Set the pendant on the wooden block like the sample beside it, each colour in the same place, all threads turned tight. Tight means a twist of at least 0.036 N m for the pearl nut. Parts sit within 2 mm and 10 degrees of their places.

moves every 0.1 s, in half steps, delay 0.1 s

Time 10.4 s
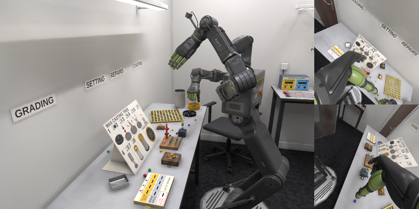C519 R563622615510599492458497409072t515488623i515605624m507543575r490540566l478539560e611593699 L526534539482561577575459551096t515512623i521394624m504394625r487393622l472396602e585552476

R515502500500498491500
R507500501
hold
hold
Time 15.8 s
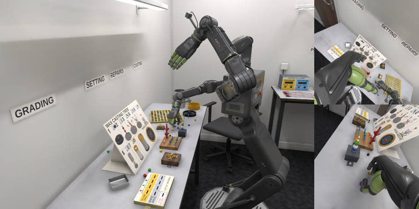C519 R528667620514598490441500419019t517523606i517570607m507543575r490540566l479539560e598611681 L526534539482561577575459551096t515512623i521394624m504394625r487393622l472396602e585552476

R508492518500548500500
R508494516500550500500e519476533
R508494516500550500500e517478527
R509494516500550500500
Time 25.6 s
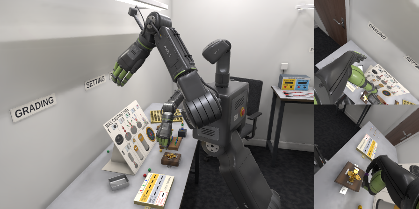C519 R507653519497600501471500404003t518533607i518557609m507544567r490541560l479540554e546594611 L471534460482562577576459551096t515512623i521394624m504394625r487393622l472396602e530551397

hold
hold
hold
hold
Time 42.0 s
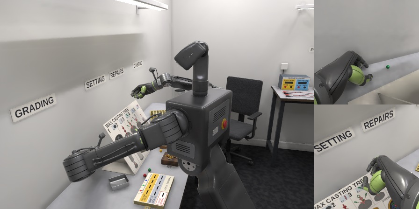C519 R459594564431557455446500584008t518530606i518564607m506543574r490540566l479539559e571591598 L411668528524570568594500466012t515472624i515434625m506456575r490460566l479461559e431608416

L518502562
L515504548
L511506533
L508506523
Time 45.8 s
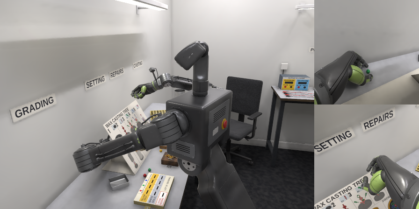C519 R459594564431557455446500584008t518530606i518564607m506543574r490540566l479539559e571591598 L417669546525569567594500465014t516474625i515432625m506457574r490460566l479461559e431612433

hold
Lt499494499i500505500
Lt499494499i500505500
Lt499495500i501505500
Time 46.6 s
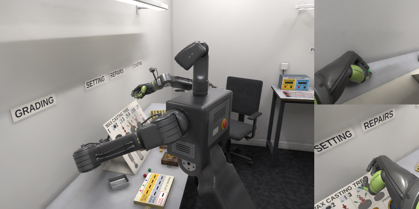C519 R459594564431557455446500584008t518530606i518564607m506543574r490540566l479539559e571591598 L417669546525570567594500466002t516465625i516440626m506457574r490460566l479461559e431612433

L498494486t499495499i500505499m500500497r500500497
L496494482t500494499m500500497r500500497l500499498
L496494482m500500497
L496496482r499499498
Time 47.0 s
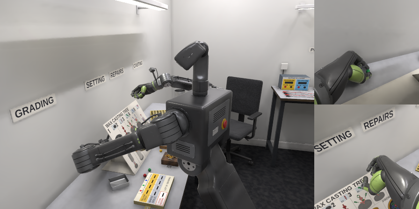C519 R459594564431557455446500584008t518530606i518564607m506543574r490540566l479539559e571591598 L417669544525570567594500466001t515465624i516441626m506456570r490460562l479460556e431612431

L494496483
hold
L500496496
hold
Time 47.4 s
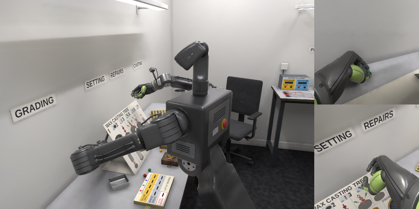C519 R459594564431557455446500584008t518530606i518564607m506543574r490540566l479539559e571591598 L416668541525570567594500465001t515465624i516441626m507456568r490459560l478460555e430611428

hold
hold
L495498474
L487496447
L481496430t502495498
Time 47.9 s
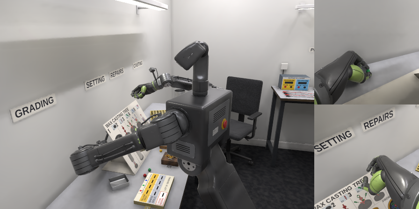C519 R459594565431557455446500584008t518530606i518564607m506543574r490540566l479539559e571591598 L415668538525570567594500466001t515465624i516441626m507456568r490459560l478460555e431610423

L481496425
L481496425e506478440
L482496427e507476444
L486496427e511478442
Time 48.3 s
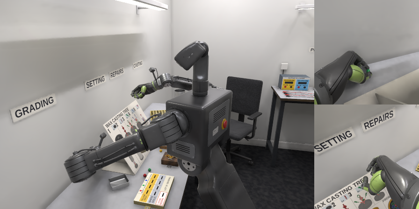C519 R459594564431557455446500584008t518530606i518564607m506543574r490540566l479539559e571591598 L411668524525570567594500466001t516465624i516441626m507456568r490459560l478460555e432608413

L494498424
L503498424
L511496424
L519496425
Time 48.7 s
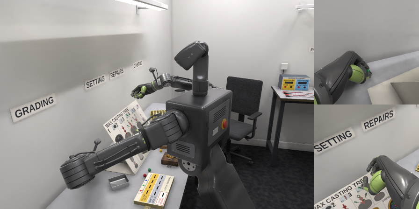C519 R459594564431557455446500584008t518530606i518564607m506543574r490540566l479539559e571591598 L409667506525570567594500466001t516465624i516441626m507456568r490459560l478460555e437603396

L521498426
L525498429
L524500432
L518502443t500496499
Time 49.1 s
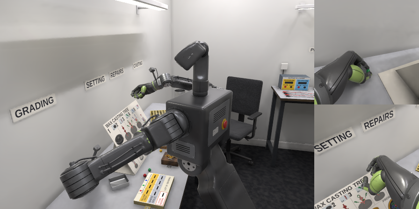C519 R459594564431557455446500584008t518530606i518564607m506543574r490540566l479539559e571591598 L413667490524570567594500466001t516465624i516441626m507456568r490459560l478460555e444600383

L513504457
L510508473
L506510484
L503506492
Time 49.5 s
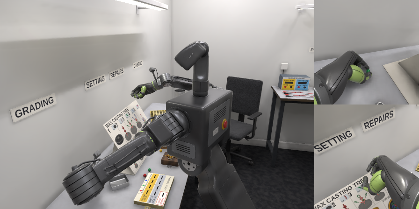C519 R459594564431557455446500584008t518530606i518564607m506543574r490540566l479539559e571591598 L416669482525570567594500465001t516465624i516441626m507456568r490459560l478460555e448599379

hold
L502500499499498498500
hold
Lt500494499i501506498m500500499l501500499
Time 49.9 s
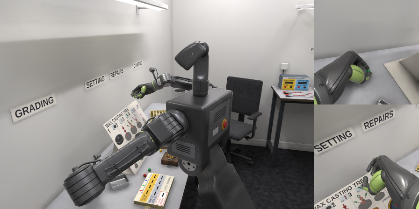C519 R459594564431557455446500584008t518530606i518564607m506543574r490540566l479539559e571591598 L416669481525570567594500466001t516465624i516441626m507456568r490459560l478460555e448599378

Lt500493499i501507498
Lt500489497i502510496m500500498r500499499
Lt501479492i503520492
L502498499i503519492
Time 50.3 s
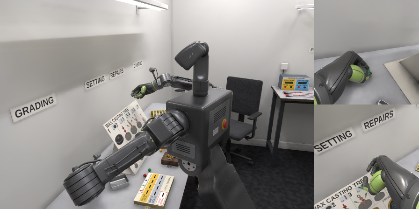C519 R459594564431557455446500584008t518530606i518564607m506543574r490540566l479539559e571591598 L416669481525570567594500466001t516465625i516442625m507456567r490458560l479460554e448599378

Lt500494498i501506498m500500501r500501500
Lt500502500i500498500
Lt500505500i499496500
Lt500506500i499494500
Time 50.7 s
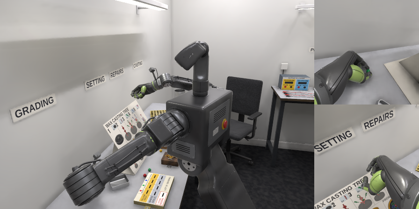C519 R459594564431557455446500584008t518530606i518564607m506543574r490540566l479539559e571591598 L416669481525570567594500466002t516465624i516441625m507456567r490459560l479460554e448598378

Lt499509500i499491500m500500502r500500502l500500502
Lt499506500i499491500l500501504
Lt499502500i499492500m499499503l500501504
L503494501t500504500i500490500m499500502r500500502
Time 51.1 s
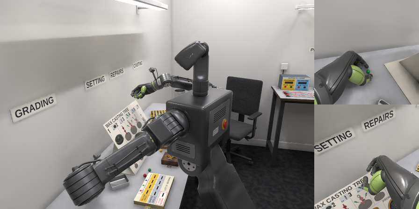C519 R459594564431557455446500584008t518530606i518564607m506543574r490540566l479539559e571591598 L416669481525570567594500466014t515474624i515433625m507456569r490459562l478460557e448598378

L502478499496502502500t499513500i500481499m500500502r500500502l500500502
L499462498494504505500t500513500i501487500m500500502r500500502
L498456496486506508500t500509500i500495500m500500503r500500502
L498460492478508510500i500502501r500500502
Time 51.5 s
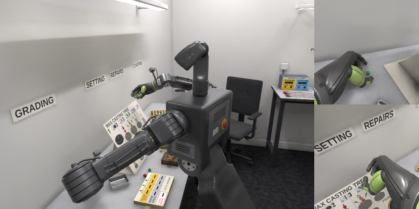C519 R459594564431558455446500584008t518530606i518564607m506543574r490540566l479539559e571591598 L415664481524573564593501464034t515485624i515416625m506456572r490459564l478461559e447593378

L501462493476510509500i500503500
L501468493476510509500i500502500
L503478497483508506500
hold
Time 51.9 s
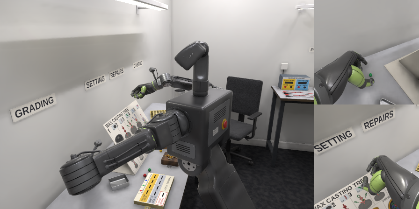C519 R459594564431557455446500584008t518530606i518564607m506543574r490540566l479539559e571591598 L415658479523583551591500459034t515487624i515419625m506456574r490459565l478461559e447589377

hold
hold
Lt500501500i500498500
Lt500507501i500492501
Lt500516501i500483501
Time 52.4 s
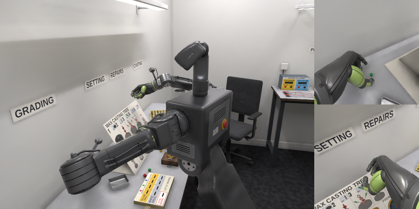C519 R459594564431557455446500584008t518530606i518564607m506543574r490540566l479539559e571591598 L415657478523585548591500458035t515487624i515419625m506456574r490459565l478461559e447588377

Lt500521499i500480499
Lt500518497i500484497
hold
Lt500505499
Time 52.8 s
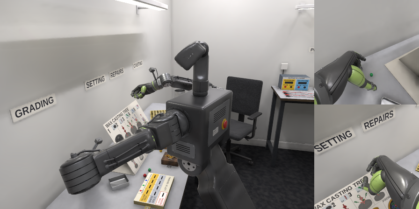C519 R459594564431557455446500584008t518530606i518564607m506543574r490540566l479539559e571591598 L415657478523585548591500458067t515509624i515397624m506456574r490459565l478461559e447588377

hold
hold
L503504503488504508500t500485501i500515501
L503512505475508513500t500484500i500518497
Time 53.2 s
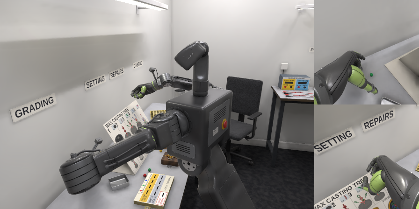C519 R459594564431557455446500584008t518530606i518564607m506543574r490540566l479539559e571591598 L415658478522585547591500458071t515512623i515395624m506456574r490459565l478461559e446589378

L504518509467512519500t500486499i500516495
L503520512463514521500t500491493i501514483
L504518509467512519500t501489486i501511486
L503514507475508513500t501490485i501510490
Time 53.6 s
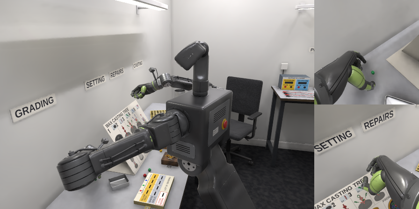C519 R459594564431558455446500584008t518530606i518564607m506543574r490540566l479539559e571591598 L415662480513596523586500449039t515493620i516420613m506456574r490459565l478461559e441591385

L503506503485504507500t501489489i501510498
L502500499t501488495i501505500
Lt501490498i501505500
Lt500497499i500504500
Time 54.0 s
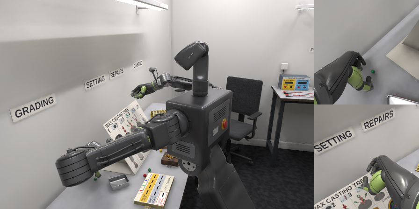C519 R459594564431557455446500584008t518530606i518564607m506543574r490540566l479539559e571591598 L415664480509599514585500447020t517478607i517430608m506456574r490459565l478461559e439591388

hold
Lt500501500i500502500
Lt500497500
Lt501496500
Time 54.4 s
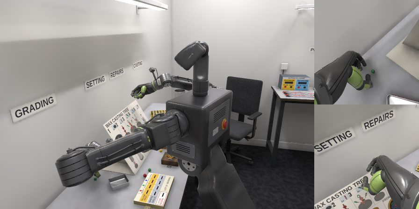C519 R459594564431557455446500584008t518530606i518564607m506543574r490540566l479539559e571591598 L415664480509599514585500447017t517477606i517433608m506456574r490459565l478461559e439591388

Lt500499499i500503499
Lt500498500i500501500
Lt500499499i500503499l501500500
Lt500499500i500499500
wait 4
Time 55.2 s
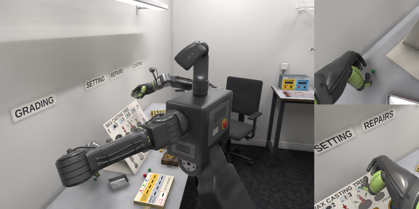C519 R459594564431557455446500584008t518530606i518564607m506543574r490540566l479539559e571591598 L415664480509599514585500447013t517473606i517434608m506456574r490459565l479461559e439591388

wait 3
L510514507
L515530513
L512534512e488510521
L505528506
L503522501
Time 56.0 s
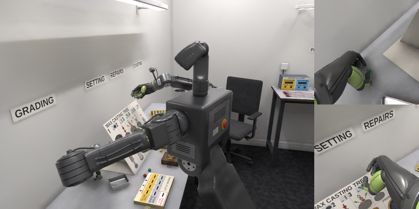C519 R459594564431557455446500584008t518530606i518564607m506543574r490540566l479539559e571591598 L417670482510599514585499447013t517473606i517434608m506456574r490459565l479461559e437593391

L504518498
hold
hold
hold
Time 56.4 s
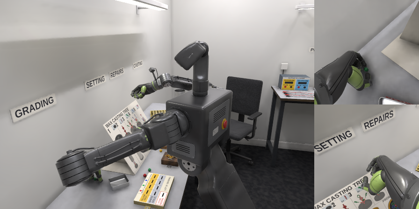C519 R459594564431557455446500584008t518530606i518564607m506543574r490540566l479539559e571591598 L417674482510599514585499447013t517473606i517434608m506456574r490459565l479461559e437595392

hold
hold
L502500499
L502504499
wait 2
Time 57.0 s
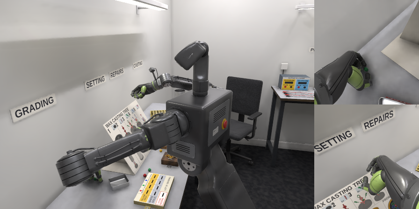C519 R459594564431557455446500584008t518530606i518564607m506543574r490540566l479539559e571591598 L417674482509599514585500447012t517472606i518434607m506456574r490459565l479461559e437595392

hold
hold
Lt501500501
hold
hold
L502502499
L502506499i499499501
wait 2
L502506499500500500500
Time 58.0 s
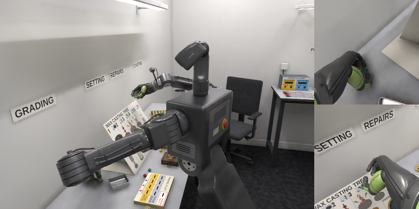C519 R459594564431557455446500584008t518530606i518564607m506543574r490540566l479539559e571591598 L417674482509598515585500447012t517472606i517434607m506456574r490459565l479461559e437595392

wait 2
L500500500
L498496501t500495501i500504501
Lt500495500
Li501505500
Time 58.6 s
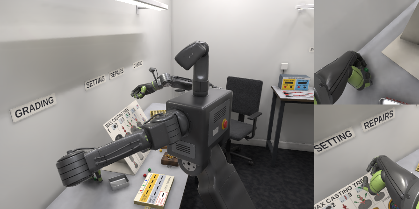C519 R459594564431557455446500584008t518530606i518564607m506543574r490540566l479539559e571591598 L416674482509598514585500447008t518469607i518436608m506456574r490459565l479461559e437595392

Li501506500
Lt500499500i501506500
Lt500499500i500505500
Lt500502500i500501499
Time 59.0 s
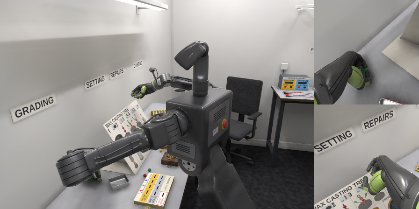C519 R459594564431557455446500584008t518530606i518564607m506543574r490540566l479539559e571591598 L416674482509598515585500447004t517468607i518442609m506456574r490459565l479461559e437595392

Lt500499498i500502498m500500499r500500499l500500499
L502496499t501496497i501504497m500500497r500500497l500500497
L502492499t501496498
L501484497t501496499i501504498m500500497r500500497
